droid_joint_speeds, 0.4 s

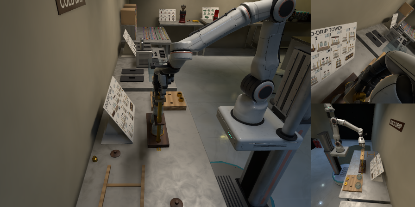R joints -10 -1 119 -63 75 83, 529 -45 356, 1 0 -100, 28 -96 0, 17, tips 22 49 176, 34 87 178, 9 87 178, -15 60 80, -31 60 72. Torso joints 553. Base. Camera 622 829 840, -7 -85 -53, -100 6 3

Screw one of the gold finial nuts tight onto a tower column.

[0.10, 0.68, -0.85, -0.01, 1.44, 0.70, 0.99, 0.000, 0.000, 0.000, 0.000, 0.000, 0.000, 0.000, 0.000, 0.000, 0.000, 0.000, 0.000, 0.000, 0.000, 0.000, 0.000, 0.000, 0.000, 0.000]
